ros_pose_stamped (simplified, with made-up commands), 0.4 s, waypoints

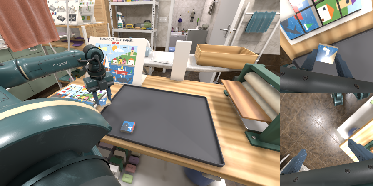R 380 -338 1098, 0 0 -100, 0 100 0, 110. L 251 504 865, 1 -1 -100, 100 -7 1, 47. Base. Head 49 34. Camera 88 66 1196, 55 62 -56, 75 -66 0
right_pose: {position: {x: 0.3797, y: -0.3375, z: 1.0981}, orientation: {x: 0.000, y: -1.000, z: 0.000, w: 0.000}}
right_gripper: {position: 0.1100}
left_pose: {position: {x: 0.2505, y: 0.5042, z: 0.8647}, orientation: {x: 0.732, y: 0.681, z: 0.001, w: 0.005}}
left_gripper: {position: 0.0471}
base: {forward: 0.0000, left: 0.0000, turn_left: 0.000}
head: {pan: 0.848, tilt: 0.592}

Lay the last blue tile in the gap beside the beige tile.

right_pose: {position: {x: 0.3797, y: -0.3377, z: 1.0978}, orientation: {x: -0.001, y: -1.000, z: 0.000, w: 0.000}}
left_pose: {position: {x: 0.1909, y: 0.5639, z: 0.8662}, orientation: {x: 0.947, y: 0.321, z: 0.004, w: 0.002}}
left_gripper: {position: 0.0351}
